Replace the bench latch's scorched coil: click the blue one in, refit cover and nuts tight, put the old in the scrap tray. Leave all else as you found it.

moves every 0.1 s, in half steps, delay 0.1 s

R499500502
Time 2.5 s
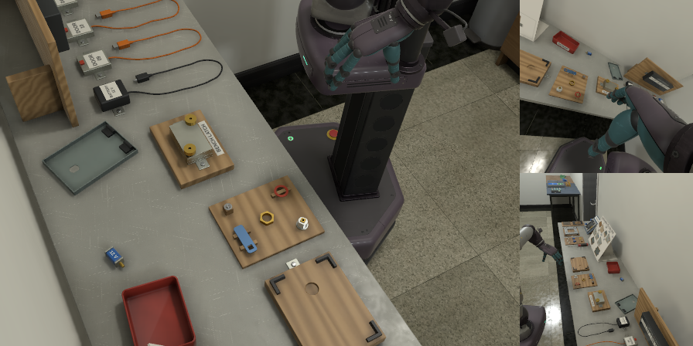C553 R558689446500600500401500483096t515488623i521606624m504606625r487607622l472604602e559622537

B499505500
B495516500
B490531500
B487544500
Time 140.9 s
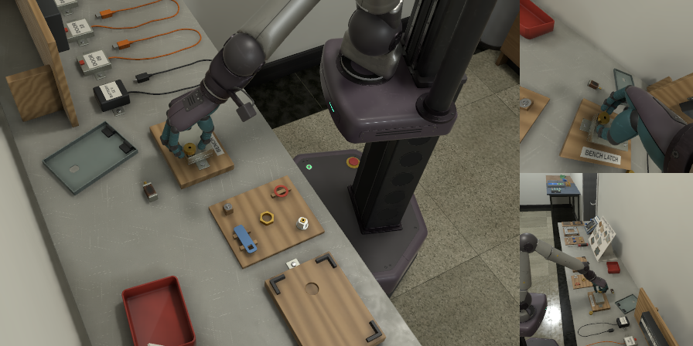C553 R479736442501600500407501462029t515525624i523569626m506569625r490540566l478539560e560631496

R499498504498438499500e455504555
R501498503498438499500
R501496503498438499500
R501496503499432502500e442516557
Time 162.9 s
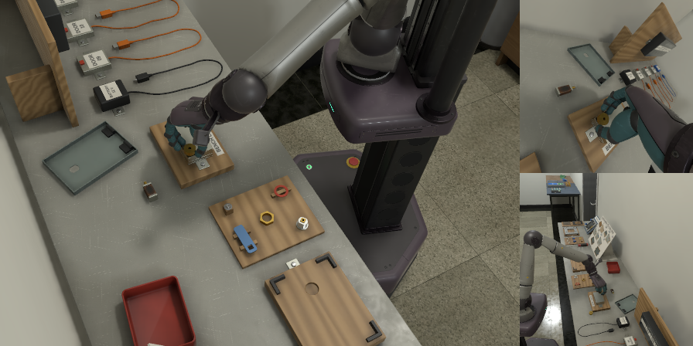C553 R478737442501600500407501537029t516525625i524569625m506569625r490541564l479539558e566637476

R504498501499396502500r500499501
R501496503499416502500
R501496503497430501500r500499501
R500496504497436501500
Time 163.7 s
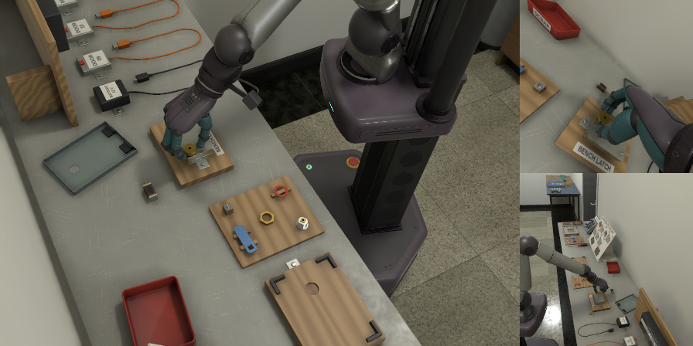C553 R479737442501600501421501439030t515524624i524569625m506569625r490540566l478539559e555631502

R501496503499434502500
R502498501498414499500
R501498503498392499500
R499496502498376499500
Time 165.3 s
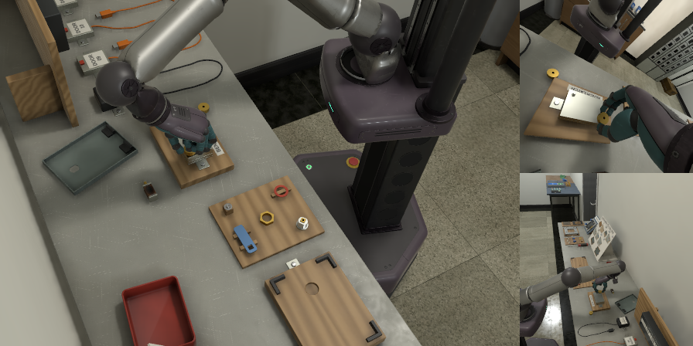C553 R478737441500600499596500527021t515529625i524565625m506564625r490540566l478539559e504667500

Rt500507498i500500499m500499499r500500499
Rt501513497i499497499m500497498r500500497l501501498
Rt501516496i499494499m500494498
R503498503499520502500t502521493i499492498m500492497r500500497l501501497
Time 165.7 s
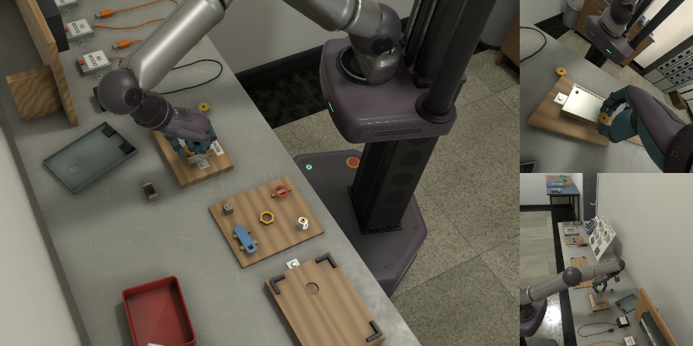C553 R478737442501600500594499534018t515530624i524564625m506563624r490540565l479539559e504667498

R503500503499564502500t503527490i498489496m499490496r500500497
R503500503500604500500t503527489i498489496l500500498
R503498503500628500500t504528489i498489496m499490496r500500497l500500498
R504498501500636500500m500490496l500500498
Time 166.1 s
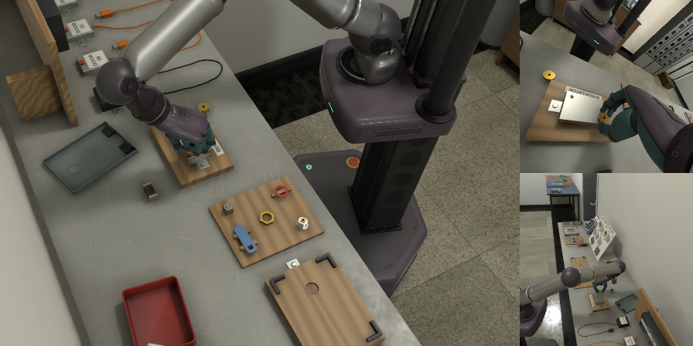C553 R478737442500600500600500505015t514531624i523562624m506561624r490540561l479540556e504665503

R504498501500638500500i499488496r500501497l500501498e562426573
R504498501498638499500l500501498
R502498501498638499500
R504498501498640499500t505526490i498490497r500501498l500501498
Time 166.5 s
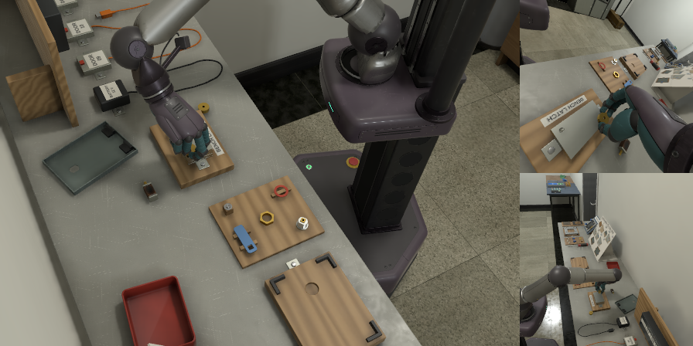C553 R478737442500600501573501432015t513531624i524562624m506561624r490541558l479541553e514654516

R502498501500640500500
R502498501500638500500t505524491i498491497m500492496
R502500501500636500500t505523492m500492497r499501499
R504500501499626502500t505522492i499491497
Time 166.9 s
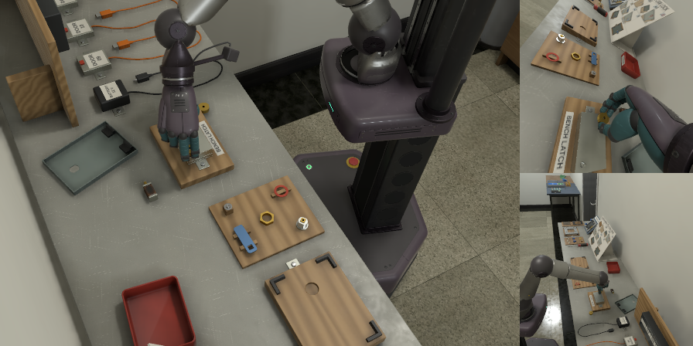C553 R478737442501600501500501400015t514531624i523562625m506561624r490541556l478542551e532640519

R504498501499604502500r499502499
R502498501499584502500
R502498501499570502500
R502498501499566502500e557490441
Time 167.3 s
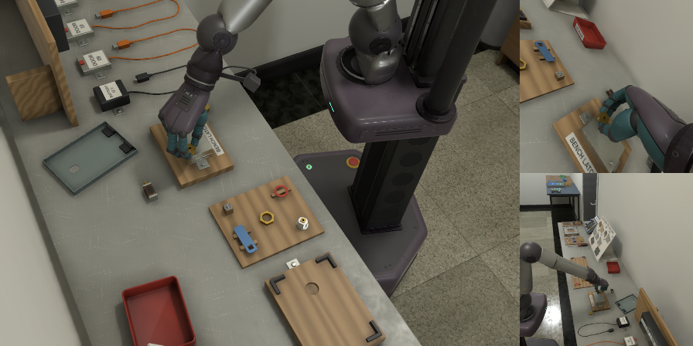C553 R478737442501600501439501421016t513531624i524562625m506562624r489543556l478542551e548632508

R502498501499564502500
R502498501499564502500e548498442
R502498501499564502500t508522492
R501498503499564502500e536504445
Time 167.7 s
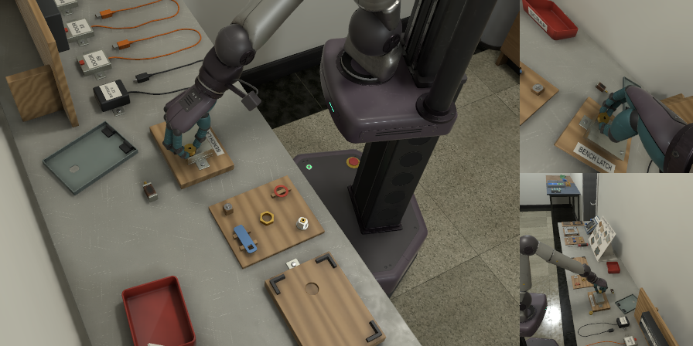C553 R479737442501600500414501449015t512532624i524562624m507563625r489543556l478542551e557631498

R499498502499574502500
R499498502501592503500t510522492i498491497m499489495
R499498502501608503500
R499498502501624503500
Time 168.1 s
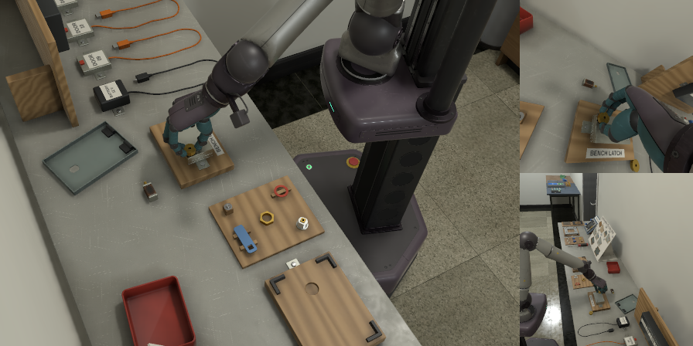C553 R479737442501600500401501490015t511532624i524562624m507563625r489543556l478542551e564632488

R499498502501632503500t512523491
R499498502501638503500t510525491i498490497
R499498502502638501500
R499498502502638501500
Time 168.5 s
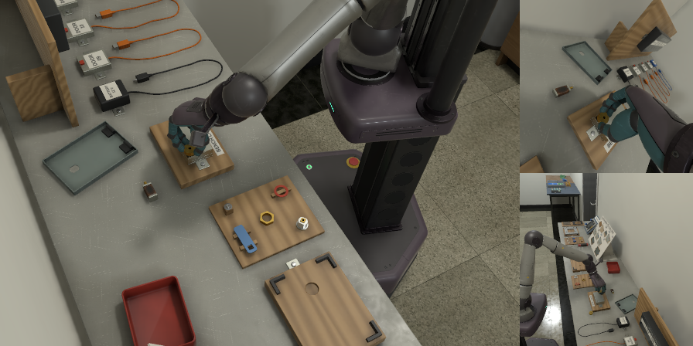C553 R479737442500600500421501561015t514531624i524562624m506562624r489543556l478542551e565640470

R499498502500638500500
R501498503500640500500t512524491i497491497m499490496
R500498504500640500500t510522492
R502498505501640498500t508520493i497493498
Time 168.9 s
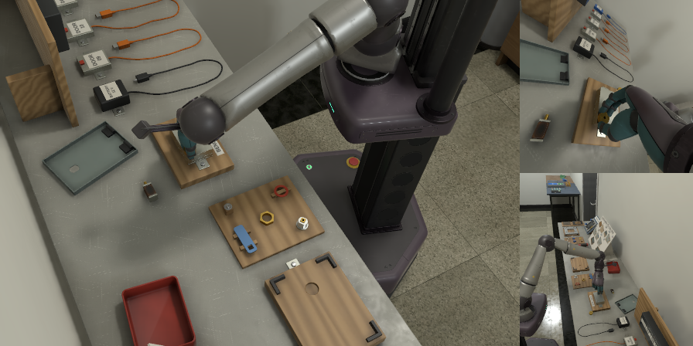C553 R478737441500600499490501600015t515532624i525561625m506563624r489543556l478542551e555653455

R505498504501626498500m500490496
R505498504501584498500t510520493
Rt511519494m500492497
R500498504500516500500
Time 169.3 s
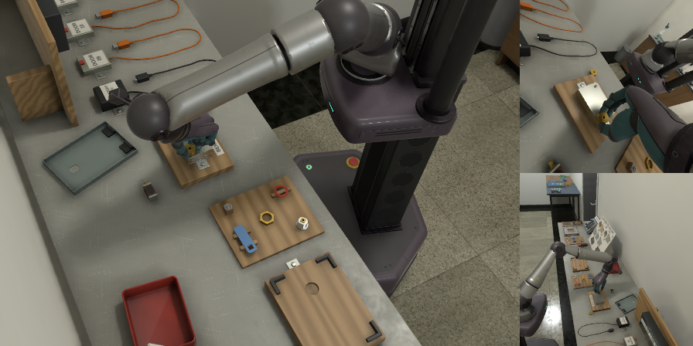C553 R478737441500600500558500581016t513531624i523563625m506562624r489543556l478542551e542662452

Rt505518494
hold
Rt503516495i499493498m500494498
R503498503500500500500t502507498i499497499m500497499
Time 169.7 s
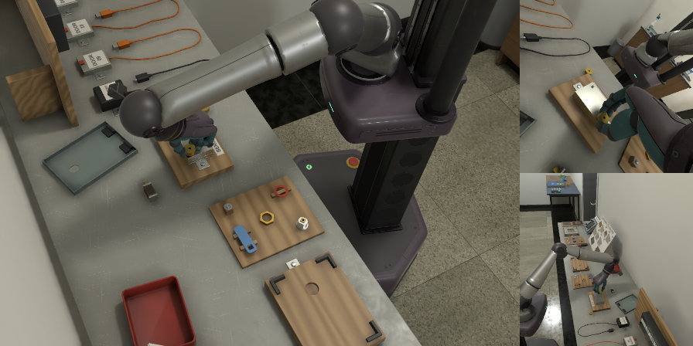C553 R478737441500600500563500577016t518532624i524562625m506562625r489543556l478542551e541663452

R503498503500498500500t500499500i500501500m500501500
Rt501498500i500503500m500502500
Rt501496500i500505500m500505500
Rt500494500i500506500m500507500r500499502l500499501
Rt498495499i500504500m500504500r500498506l500499503
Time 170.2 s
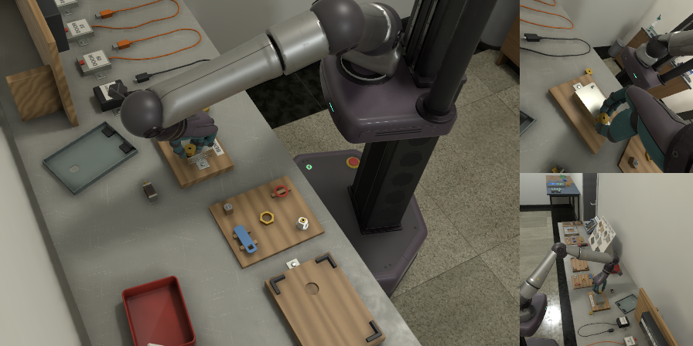C553 R478737441500600500562500578023t518528625i524566625m506566625r489543556l478542551e541663452

Rt497497500r500499504l500499504
Rt498500500r501497504l501498506
R501494503500496500500r501498504
R501482503500482500500l501499504
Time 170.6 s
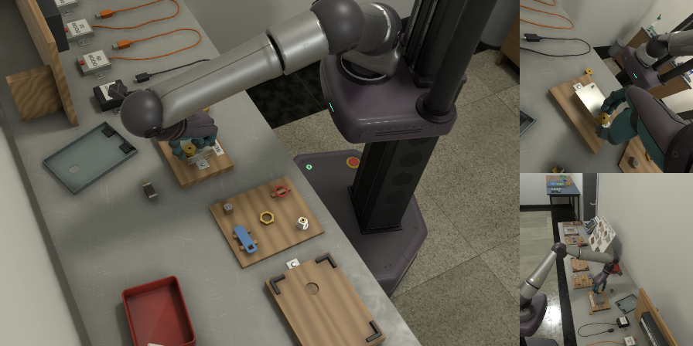C553 R478737441500600500562500578030t516524624i524569625m506569625r490540561l478540556e541663452

R501472503500460500500t499500500m501501500r500500502
R501476503499426502500r500500502
R504484501500398500500t499498500i500502500m500502500
R504492501500380500500t500498500
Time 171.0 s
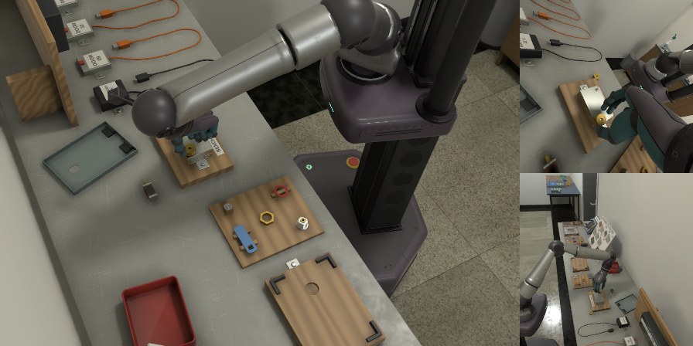C553 R478733442500600500537500593030t515524624i524569625m507570625r491539565l479539559e545660453

R501492503500374500500r499501501
R501490503500372500500
R503490503502372501500
R502488505501370503500
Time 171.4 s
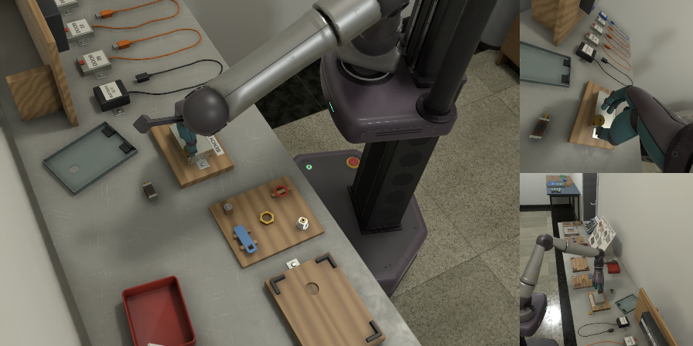C553 R478732442501600500464501593033t515522624i524571625m506571625r490540566l479539559e558649459

R503488508499370502500
R505486510499372502500
R506488513499376502500
R504490517499384502500
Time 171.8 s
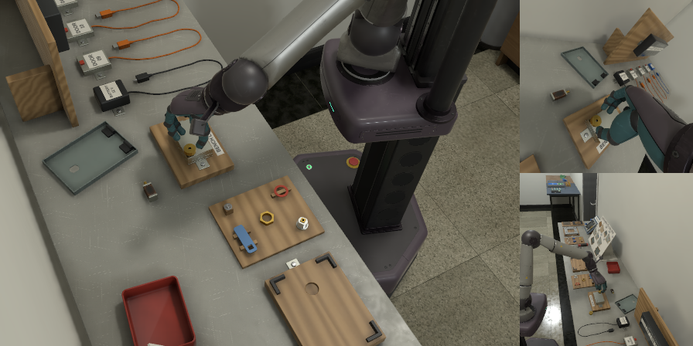C553 R478730443501600500409500542033t515522624i524571625m506571625r490540566l479539559e566636477

R505494519500394500500
R505496521500408500500
R503496520497424501500
R501496520497436501500
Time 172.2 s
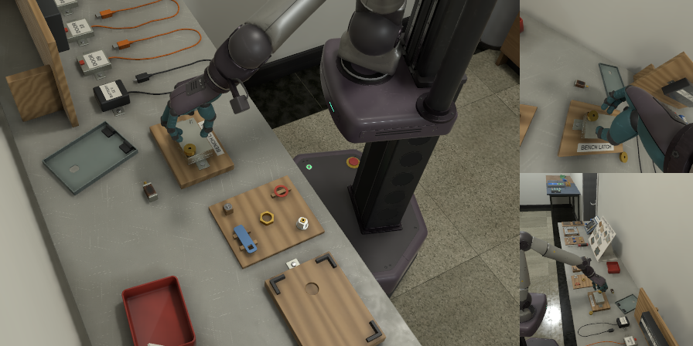C553 R479730446501600501402501481033t515522624i524571625m506571625r490540566l479539559e567630494

R502496518497442501500
R502498518499442502500
R503498520499442502500
R502498522500442500500
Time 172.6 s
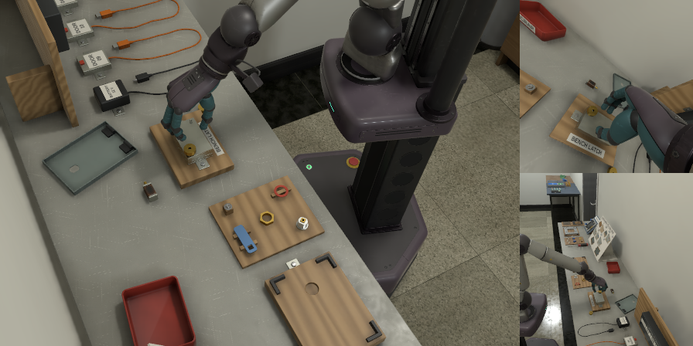C553 R479730448501600500415500448033t515522624i524571625m506571625r490540566l479539559e564629503

R502498522500442500500
R501496520500440500500
R503498525497428501500
R502498533497410501500
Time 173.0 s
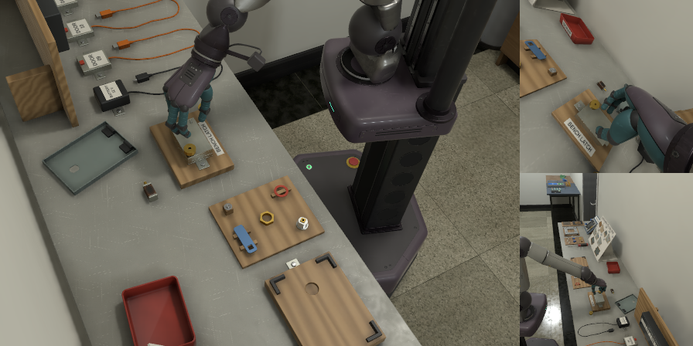C553 R480730452501600501438501422033t515522624i524571625m506571625r490540566l479539559e560629508

R503498542497394501500
R505496549497382501500
R506498556498376499500
R507500565500372500500
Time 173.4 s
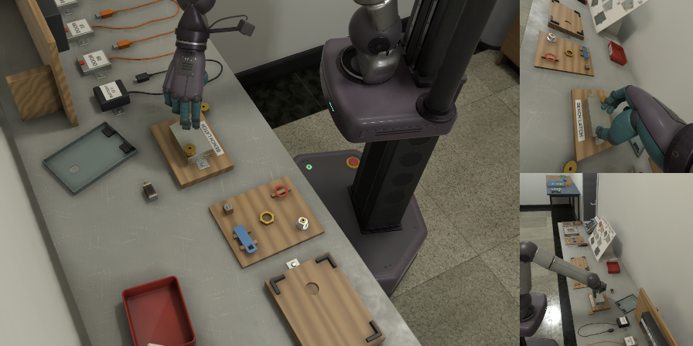C553 R480729458500600500496500400033t515522624i524571625m506571625r490540566l479539559e550632512

R507500571501372498500e414538507
R509500576501372498500
R509508576503372499500
R510524575503372499500
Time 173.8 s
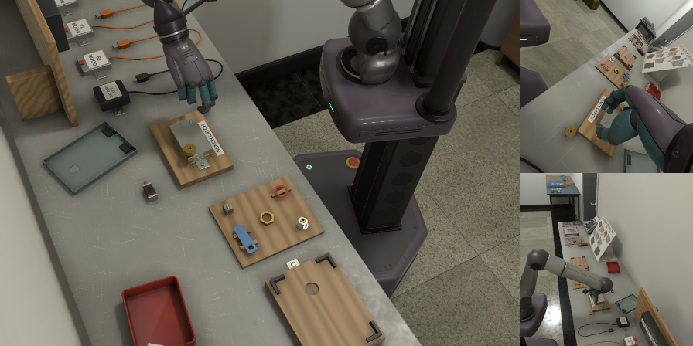C553 R481729470500600499566500425033t515522624i524571625m506571625r490540566l479539559e536637514

R507536565503380499500
R504544545503400499500
R503540525503426499500
R502528511504454501500
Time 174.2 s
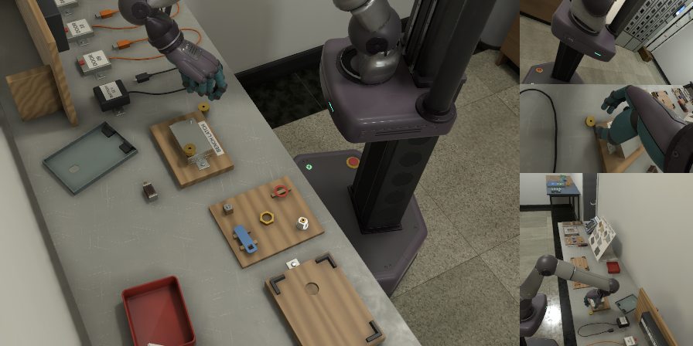C553 R482735480500600499598500483033t515522624i524571625m506571625r490540566l479539559e526643514

R502516505502476501500
R501506503502490501500
hold
hold
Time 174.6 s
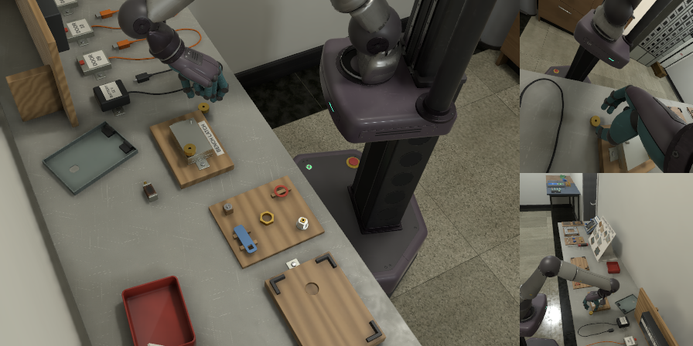C553 R482738480500600500600500498033t515522624i524571625m506571625r490540566l479539559e523645512

hold
R504518501
R506538502
R507548503
R505544504t500506500i500495500m500495500
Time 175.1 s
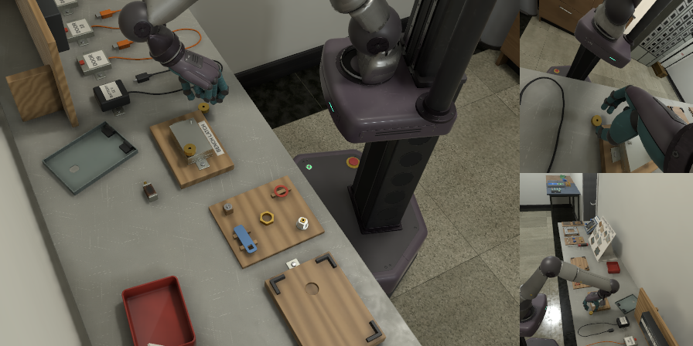C553 R482741480500600500600500498033t515522624i524571625m506571625r490540566l479539559e522646512

R503530503i500490500m500491500
R501516503i500496500m500496500
Rt500505500i500495500m500496500
R502502501t500504500m500497500
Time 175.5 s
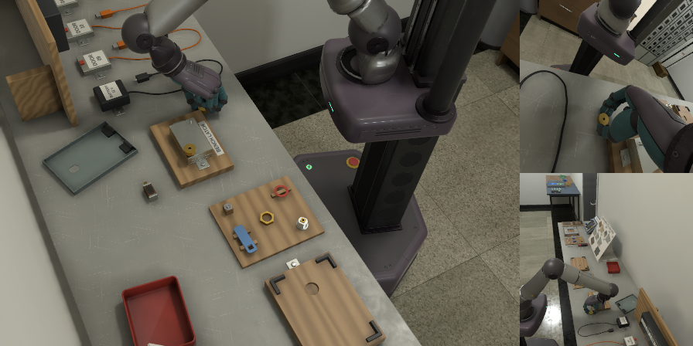C553 R483747481500600500600500498021t515528624i524564625m506564625r490540566l479539559e519648512

Rt500501500i500499500m501500500
Rt500506498i499498499m500498499r500500499l500500499
Rt501512496i499496498m500496498r500500497l501500497
Rt501513496i499495498m499494498
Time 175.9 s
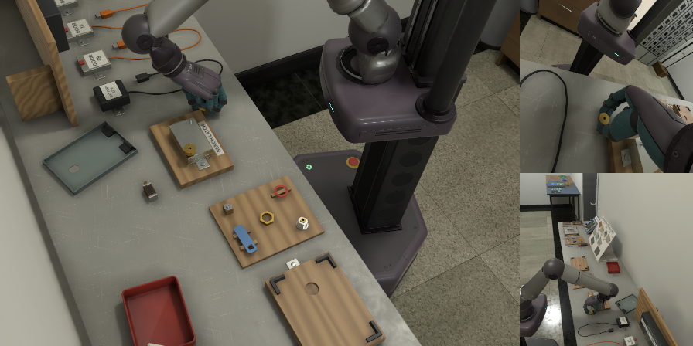C553 R483748481500600500600500498019t515529624i524563625m507564625r490540566l479539559e519648512

Rt501512496i499494498m500493497r500500497
Rr500500497l501500498
R501486503l500500498
R501466503r500500497l500500498
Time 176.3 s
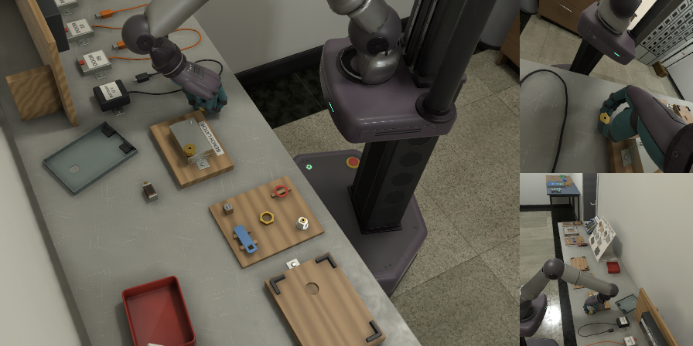C553 R483748481500600500600500498016t515531624i523562625m506564625r490540562l479539556e519648512

R500438500500494500500m499493498r500501497l500500498
R500414496500486500500
R495408479500480500500r500501498l500501498
R487418452500478500500e505496470
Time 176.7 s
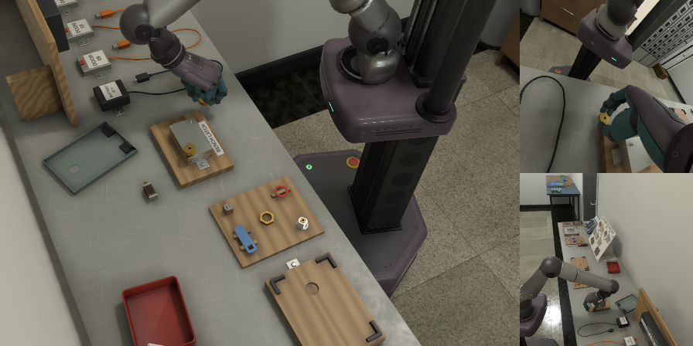C553 R482739480500600500600500501016t515531623i523562625m506563625r490540559l479539553e523646512

R480446426500478500500
R474476406500478500500t500511497i500494499r500501498l500501499
R477504416500480500500
R485524445500486500500
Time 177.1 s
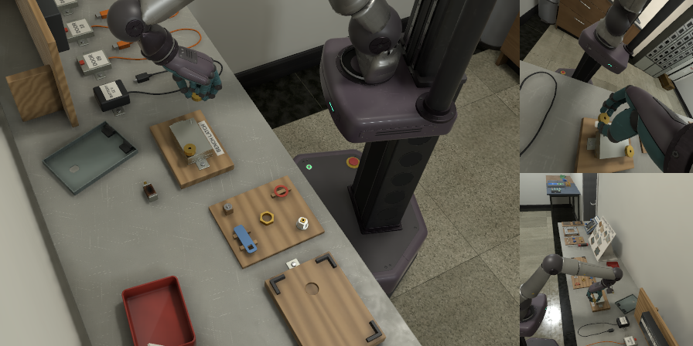C553 R479728469500600500599500514016t515531624i523562625m506563625r490541557l478541552e521647506

R495530474500492500500r500502499l500501499
R500522494
hold
hold
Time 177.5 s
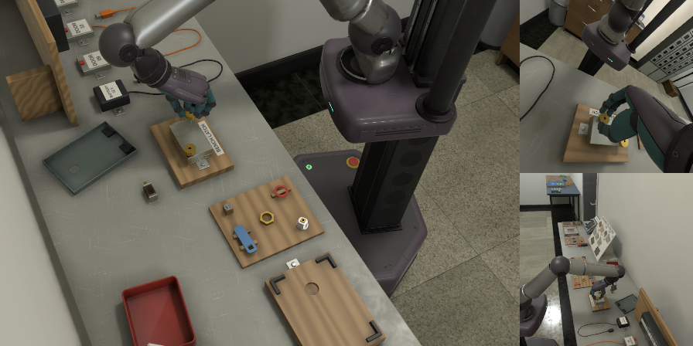C553 R477732462501600501598499521016t515531624i524561625m506563625r490543556l478542551e517652501

R501500503
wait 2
R501502503
R500508504
R500514504
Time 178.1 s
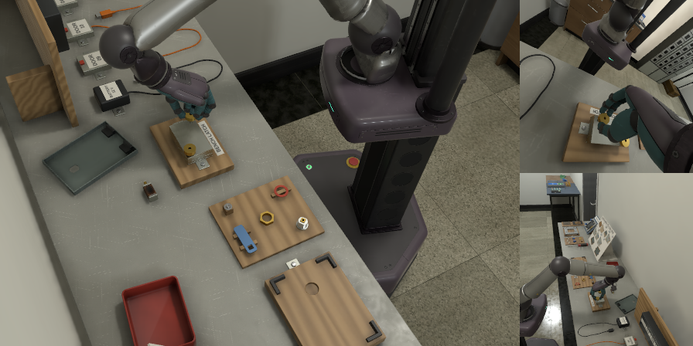C553 R477733462500600500598500521016t515531624i524561625m506563625r490543555l478542551e516652501

R501518503
R501514503
hold
hold
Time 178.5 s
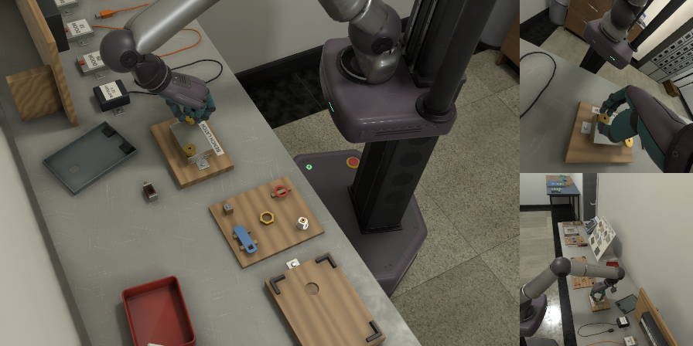C553 R477736462500600500598499521016t515531624i524561625m506563625r490543555l478542551e515653501

hold
R502502501499544502500
R502502501499590502500
R501500503499624502500
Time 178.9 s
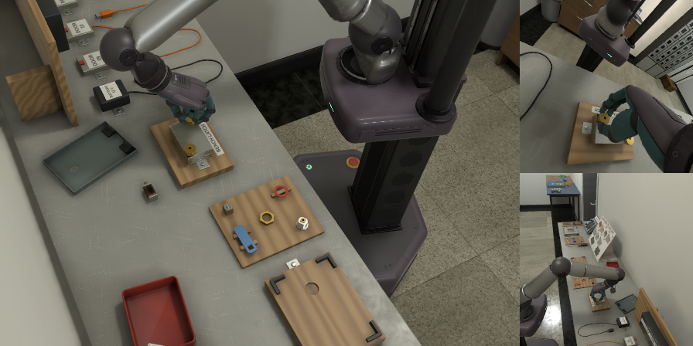C553 R477736462500600500600500508016t515531624i524561625m506563625r490543555l478542551e516652502

R502500501500636500500
R500500500498638499500e562450539
R500500500498638499500
R499500502497638501500
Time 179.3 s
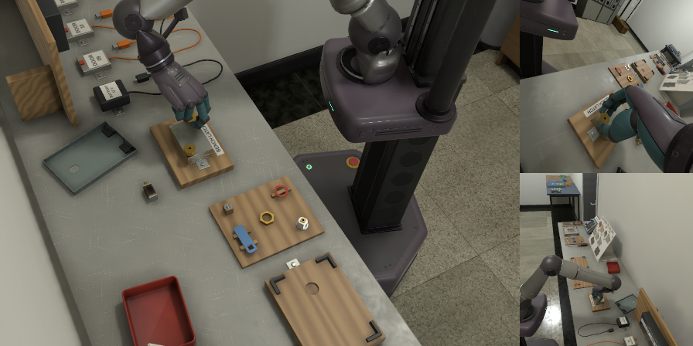C553 R477736462500600501576500435016t515531624i524561625m506563625r490543555l478542551e522646510

R499500502499640502500
R499500502500640500500
R499500502500638500500
R499500502499636502500
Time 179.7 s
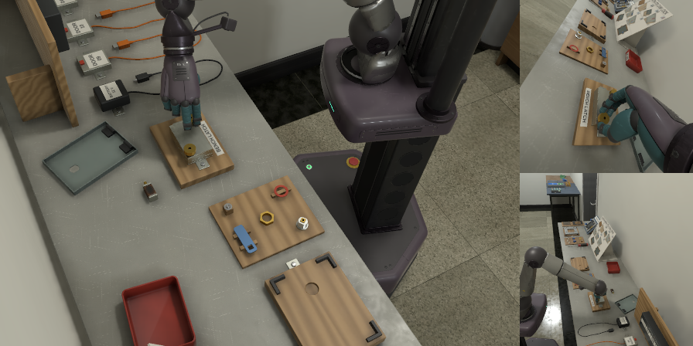C553 R477736462501600500503500400016t515531624i524561625m506563625r490543555l478542551e539636513

R499500504499632502500
R499500504499610502500
R499500504501584503500
R499500504501566503500
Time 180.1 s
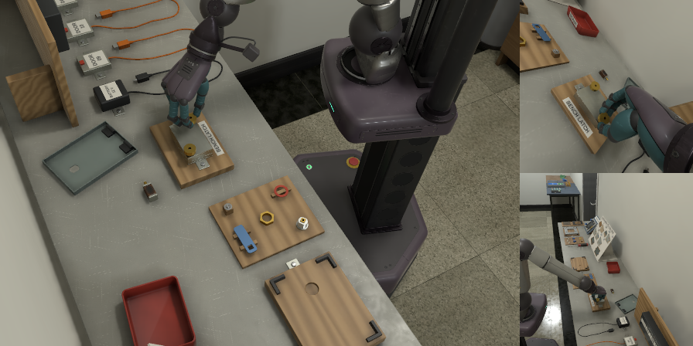C553 R477736461501600500435500424016t515531624i524561625m506563625r490543555l478542551e555630510

R499500504502558501500
R499500504500554500500
R499500504500552500500
R499500504500550500500
